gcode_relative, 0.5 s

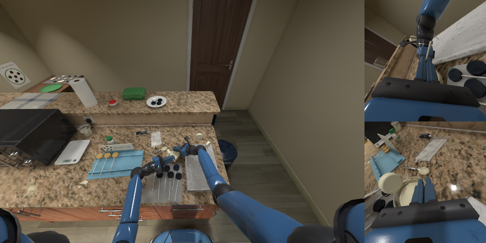R 647 43 976, 40 78 -48, 83 -53 -18, 7. L 523 55 1057, 53 -83 -19, -51 -14 -85, 3. Base. Camera 114 -2 1775, 72 -1 -69, -2 -100 0

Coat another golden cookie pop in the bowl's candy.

T1 G91 G1 X0.8 Y-1.6 Z-3.7 A1.7 B1.0 C0.0 S21.7
T2 G91 G1 X0.0 Y0.0 Z0.0 A0.0 B0.0 C0.0 S6.0
